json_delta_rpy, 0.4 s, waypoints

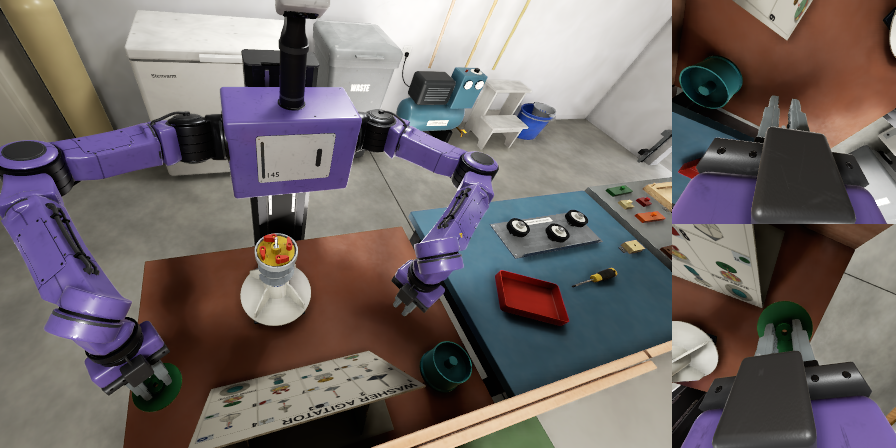R 564 -339 187, 23 12 -96, 49 -87 1, 24. L 525 183 184, 0 0 -100, -91 -42 0, 17. Base. Camera 761 -153 829, -59 29 -75, 28 95 15

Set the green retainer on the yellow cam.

{"right": {"position": {"x": -111.8, "y": 31.8, "z": 113.7}, "rotation": {"roll": 0.1, "pitch": 0.5, "yaw": 0.1}, "grip": 0.24}, "left": {"position": {"x": 0.0, "y": 0.3, "z": 0.0}}, "base": {"forward": 0.1, "left": 0.0, "turn_left": 0.0}}
